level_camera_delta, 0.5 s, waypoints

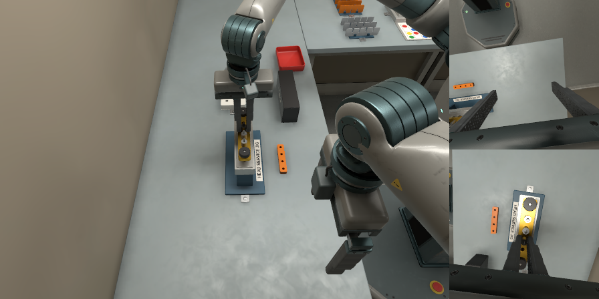R 19 586 523, 0 100 0, -100 0 1, 13. L 145 483 201, 0 100 0, -1 0 -100, 128. Base. Camera 729, -4 79 61, 100 5 0

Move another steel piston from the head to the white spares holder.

R495393530500500500487 L501499500500500500500 B500500500
